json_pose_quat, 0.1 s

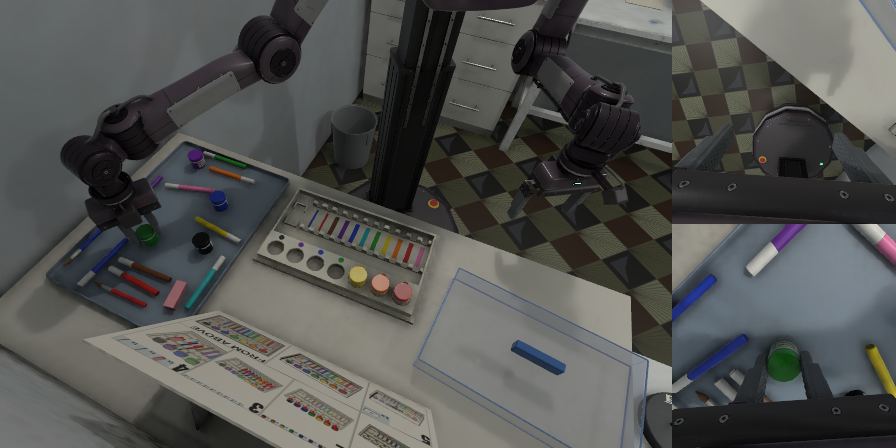R 343 -718 36, 0 0 -100, -41 91 0, 34. L 433 95 98, 0 0 -100, 0 -100 0, 110. Base. Camera 813 -396 670, -57 10 -82, 14 99 2
{"right": {"position": [0.343, -0.718, 0.036], "rotation": [0.002, 0.210, -0.978, -0.001], "gripper": 0.034}, "left": {"position": [0.433, 0.095, 0.098], "rotation": [0.001, -1.000, 0.000, 0.001], "gripper": 0.110}, "base": [0.000, 0.000, 0.000]}

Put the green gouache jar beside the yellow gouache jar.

{"right": {"position": [0.343, -0.718, 0.040], "gripper": 0.000}, "left": {"position": [0.433, 0.094, 0.098], "rotation": [0.000, -1.000, 0.000, 0.001]}}
